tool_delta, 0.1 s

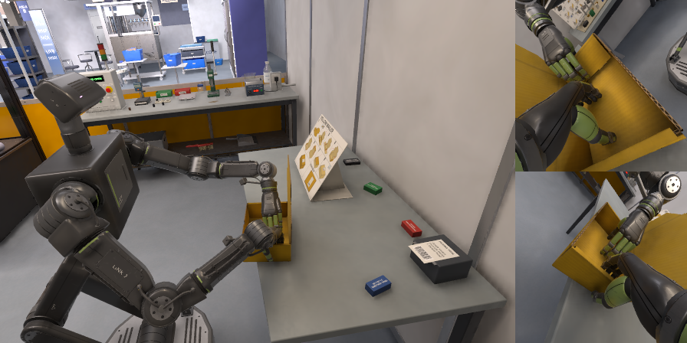R -10 719 747, 19 98 6, 7 -7 99, 45, tips 15 27 125, 22 88 125, 4 86 125, -12 82 122, -27 74 109. L -5 733 909, 11 99 0, 7 0 100, 79, tips 15 -1 125, 20 -95 124, 4 -94 125, -12 -95 122, -27 -92 108. Base. Camera 1530, -4 47 88, 100 8 0

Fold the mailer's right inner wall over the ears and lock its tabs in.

R498499503509501498496t500504500i500499500m500500500r500499500l500500500 L505503517497501500500t500500500i501502501m500500500r500500500l499497499 B500500500
